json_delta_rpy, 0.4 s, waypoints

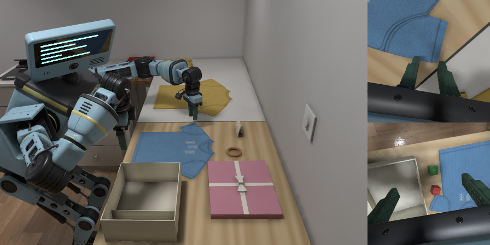R 429 -276 1022, -5 25 -97, -6 97 25, 110. L 655 142 861, 0 0 -100, -49 87 0, 32. Base. Camera 694 -1177 1581, -6 87 -50, 100 4 -4

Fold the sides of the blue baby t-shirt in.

{"right": {"position": {"x": -2.7, "y": 85.2, "z": 36.7}, "rotation": {"roll": -14.8, "pitch": -2.7, "yaw": -3.5}}, "left": {"position": {"x": 0.0, "y": 0.1, "z": -0.6}}, "base": {"forward": 0.0, "left": 0.1, "turn_left": 0.0}}
